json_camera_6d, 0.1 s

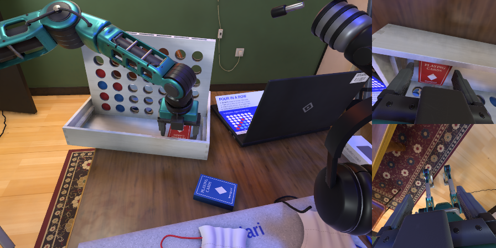R -431 117 220, -6 81 58, -58 44 -68, 94. L -20 23 683, -2 56 83, -99 -11 4, 83. Camera 454, 6 -81 -58
{"right": {"position": [-0.431, 0.117, 0.220], "rotation": [0.811, 0.378, -0.446, -0.581, 0.445, -0.681], "gripper": 0.094}, "left": {"position": [-0.020, 0.023, 0.683], "rotation": [-0.111, 0.819, -0.562, -0.993, -0.105, 0.043], "gripper": 0.083}}

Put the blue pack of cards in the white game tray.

{"right": {"position": [-0.431, 0.117, 0.220], "rotation": [0.812, 0.378, -0.446, -0.581, 0.445, -0.681], "gripper": 0.094}, "left": {"position": [-0.013, 0.000, 0.654], "rotation": [-0.091, 0.811, -0.577, -0.995, -0.093, 0.026], "gripper": 0.083}}
